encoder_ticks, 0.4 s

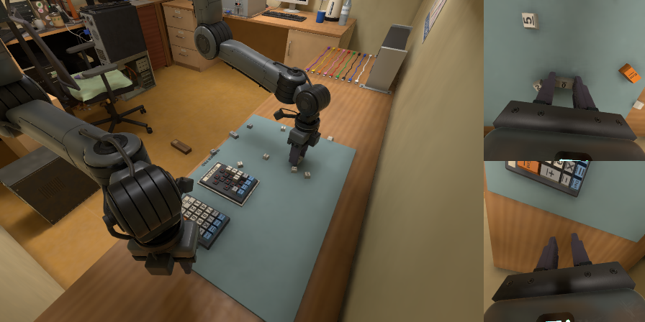R joints -14 2 -1 108 19 -95 43, 348 -270 100, 0 0 -100, 87 49 0, 28. L joints -1 1 -5 84 -11 -83 5, 415 205 26, -1 0 -100, 19 98 0, 35. Torso joints 627. Base. Camera 526 -348 537, -35 61 -71, 85 52 2
1891,2066,2035,3278,2265,973,2535,28,2037,2062,1989,3004,1924,1103,2108,35,627,0,0,2048

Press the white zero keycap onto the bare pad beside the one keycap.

1890,2065,2036,3278,2265,973,2535,28,2026,2058,1992,3043,1921,1074,2108,29,627,0,0,2048
